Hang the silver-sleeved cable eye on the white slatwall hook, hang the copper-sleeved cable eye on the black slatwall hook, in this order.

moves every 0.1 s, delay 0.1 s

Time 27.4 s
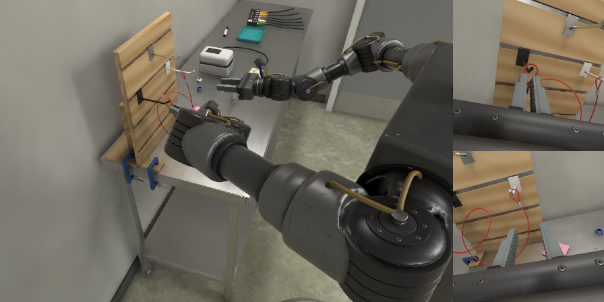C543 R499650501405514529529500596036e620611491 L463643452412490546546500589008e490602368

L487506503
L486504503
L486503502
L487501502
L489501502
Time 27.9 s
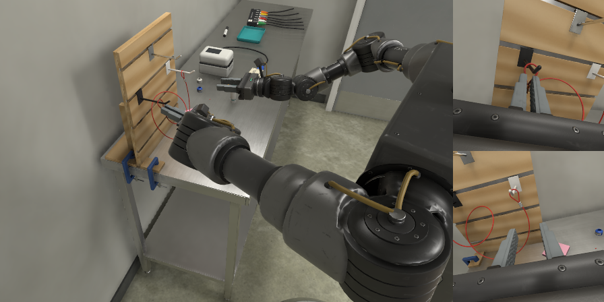C543 R499650501405514529529500596036e620611491 L455645454412487545546500589008e491605368

L492501502
L496502501
hold
L500500500
hold
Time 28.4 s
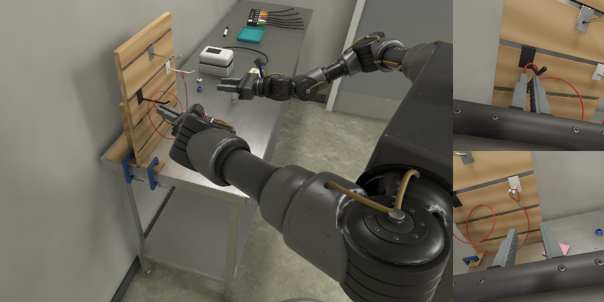C543 R499650501405514529529500596036e620611491 L453646455412487546546500589008e492606368

hold
L500500499500500500528
hold
hold
hold
hold
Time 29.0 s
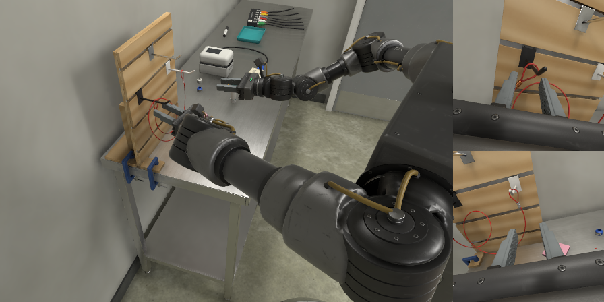C543 R499650501405514529529500596036e620611491 L453646454412487546546500589036e492606368

hold
L505500498
L514502495
L526504491
L537505487
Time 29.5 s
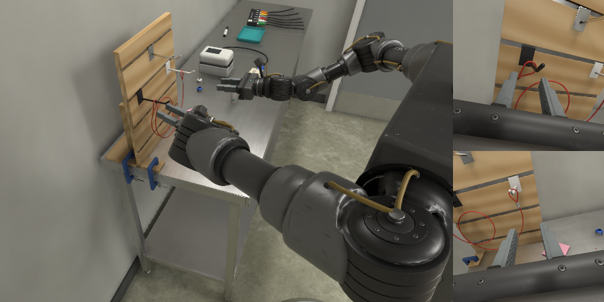C543 R499650501405514529529500596036e620611491 L459647452412487546546500589036e492605369

L544505486
L545504488
L540504491
L529503494
L517502497
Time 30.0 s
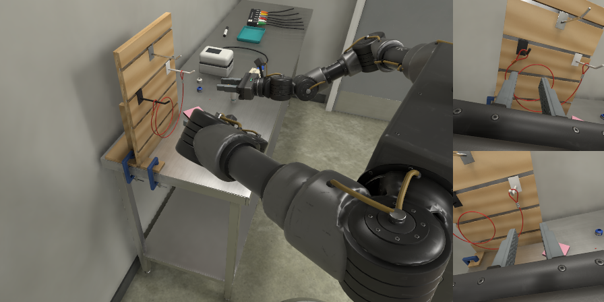C543 R499650501405514529529500596036e620611491 L479649446412487546546500589036e496605372

hold
L501500499
hold
hold
R500500500
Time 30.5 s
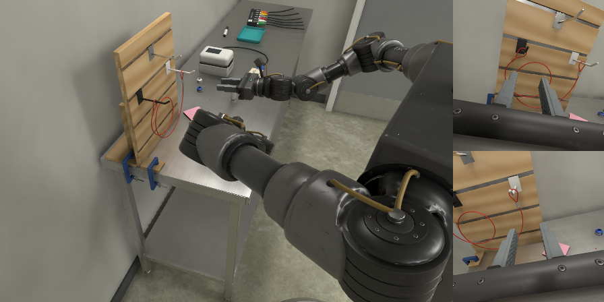C543 R499650501405514529529500596036e619611491 L481649446412487546546500589036e496606372

hold
hold
hold
hold
hold
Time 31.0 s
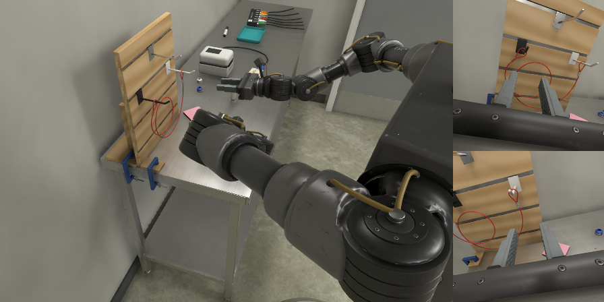C543 R499650501405514529529500596036e619611491 L481649446412487546546500589036e496606372

done
